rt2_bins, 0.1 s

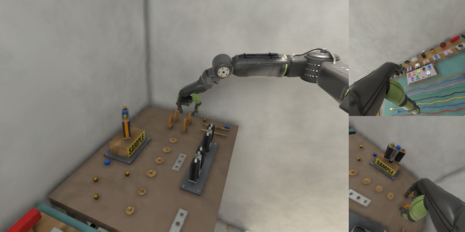R 434 -552 149, 0 0 -100, 97 -25 0, 22, tips 15 22 124, 16 73 125, 6 44 74, -10 40 66, -22 39 60. L 512 319 382, 0 0 -100, -100 0 0, 96, tips 15 12 123, 21 -106 124, 4 -106 125, -13 -107 122, -28 -104 102. Base. Camera 401 137 547, 11 -85 -52, -99 -14 3

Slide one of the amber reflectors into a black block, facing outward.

0 131 113 121 128 128 128 197 128 128 128 128 128 128 128 128 128 128 128 128 128 128 128 128 128 128 128 128 128 0 128 128 128 128 128 128 128 128 128 128 128 128 128 128 128 128 128 128
